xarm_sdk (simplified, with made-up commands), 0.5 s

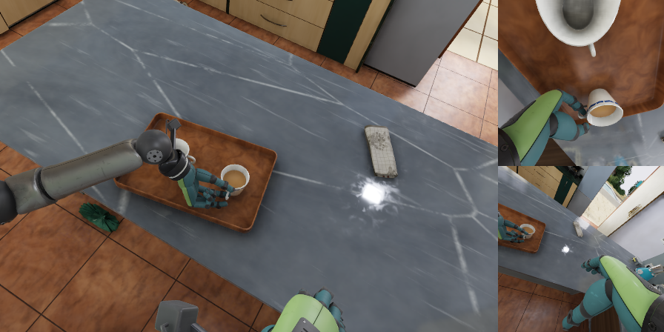R 494 -142 328, 0 0 -100, 98 21 0, 96, tips 15 -12 123, 21 106 124, 4 106 125, -13 107 122, -28 104 102. L 639 172 66, 74 -63 -24, 28 -3 96, 26, tips 16 -37 125, 22 -68 126, 6 -89 125, -9 -33 67, -19 -34 62. Camera 392 -123 791, 39 38 -84, 81 -58 11
right.set_servo_cartesian([494.5, -142.4, 327.9, 180.0, 0.0, 101.9])
right.set_gripper_position(850)
right.move_thumb(14.9, -12.0, 123.1)
right.move_index(21.1, 105.6, 124.2)
right.move_middle(3.9, 106.3, 125.3)
right.move_ring(-12.6, 106.7, 121.6)
right.move_little(-28.2, 104.3, 102.2)
left.set_servo_cartesian([639.2, 171.9, 66.3, 103.9, 8.9, 51.4])
left.set_gripper_position(230)
left.move_thumb(15.6, -37.4, 125.0)
left.move_index(22.0, -67.8, 126.1)
left.move_middle(5.6, -89.0, 125.4)
left.move_ring(-8.8, -32.9, 66.8)
left.move_little(-19.5, -33.7, 62.5)

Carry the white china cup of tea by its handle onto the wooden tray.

left.set_servo_cartesian([636.8, 178.1, 65.4, 103.9, 8.5, 45.1])
left.set_gripper_position(217)
left.move_thumb(15.5, -37.2, 124.9)
left.move_index(21.7, -68.2, 126.1)
left.move_middle(6.6, -87.4, 124.3)
left.move_ring(-9.0, -32.9, 66.9)
left.move_little(-18.6, -33.6, 62.8)
